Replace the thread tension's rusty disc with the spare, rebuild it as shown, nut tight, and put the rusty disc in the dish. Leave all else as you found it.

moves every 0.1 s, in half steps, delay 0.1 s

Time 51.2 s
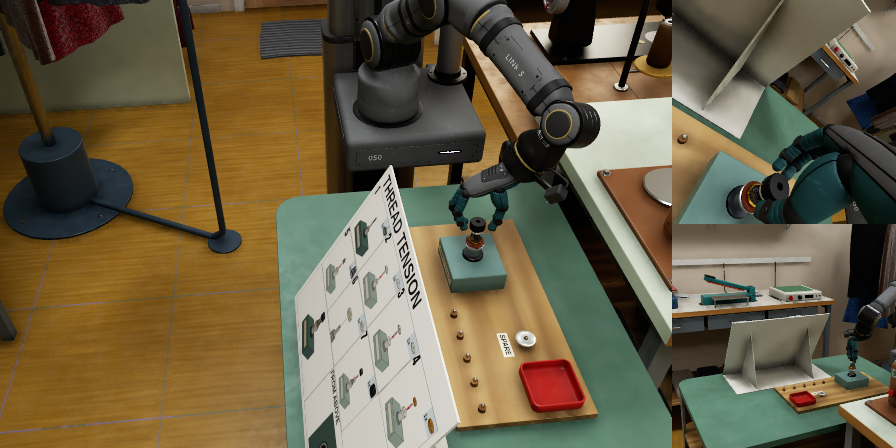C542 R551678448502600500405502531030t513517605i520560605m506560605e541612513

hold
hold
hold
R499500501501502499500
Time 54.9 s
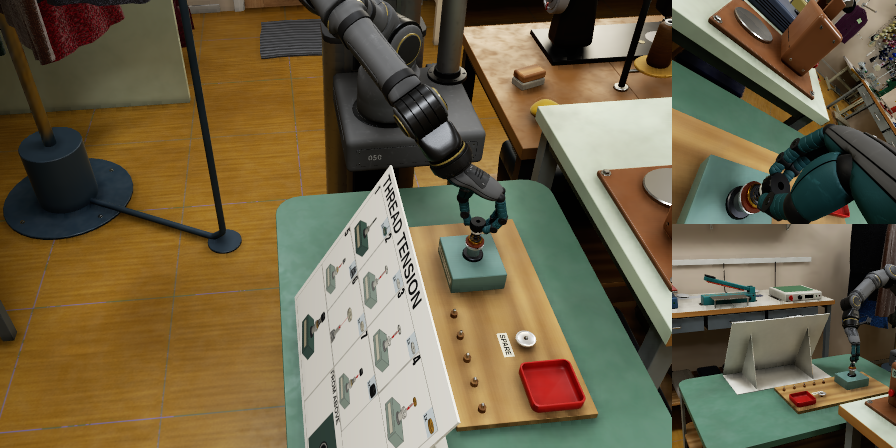C542 R551678448500600500593500463017t514524605i520553605m505554606e490611522

R497498497501504499500t500509498i500497499m500495498
R499498499501506499500t500501500i500499500m500499500
R497498497501514499500t500499500i500501500m500501500
R497496497501528499500t500498500i500502500m500502500
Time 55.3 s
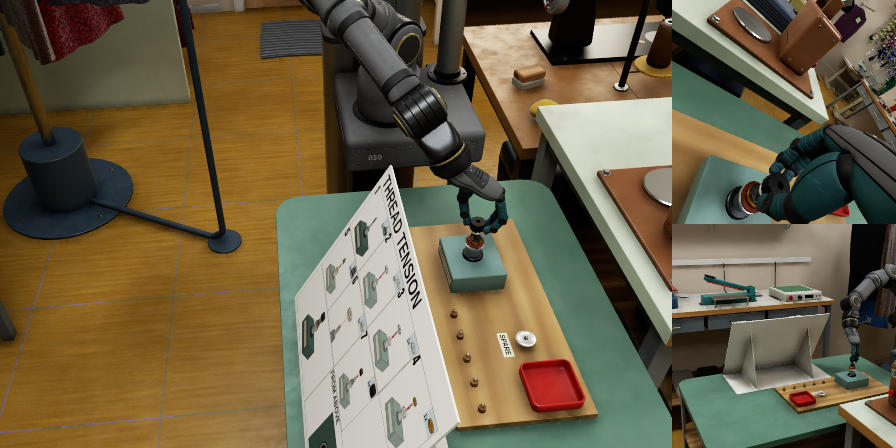C542 R551678448500600500592500461019t514522605i520554605m505555606e490611522

R497498497501566499500t500498500i500502500m500502500
R499500499503600500500t500498500i500503500m500503500
R500502500501618501500t499496500i499505500m500505500
R497500500500616500500m500504499
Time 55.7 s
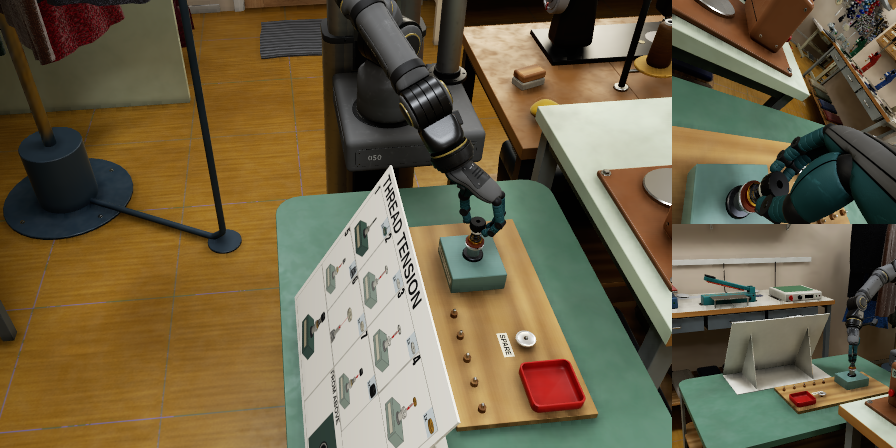C542 R551678448500600501578501438023t514520605i520556605m505557606e496604527

R496496499497610500500t499498499i500503500
R497490497497606500500
R500488497497604500500
R500488497497606500500
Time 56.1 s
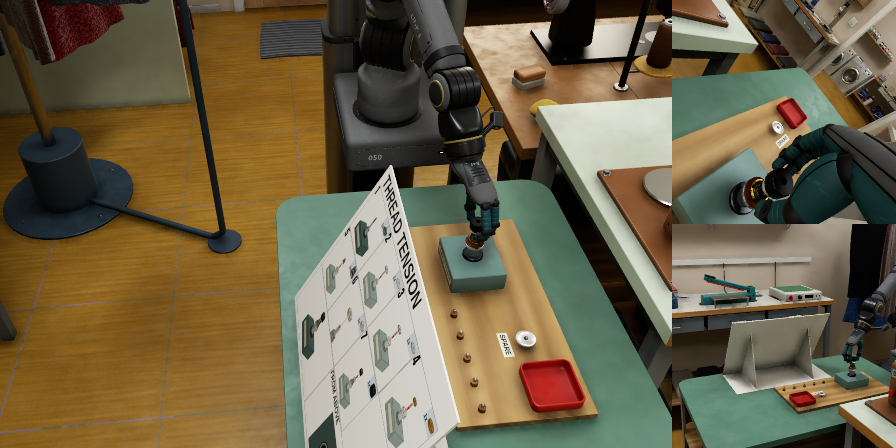C542 R551679448500600503522502403030t513518604i520561605m505561605e517594536

R498492496496620502500
R497494494497634503500
R497496494497648506500
R498496496497654506500
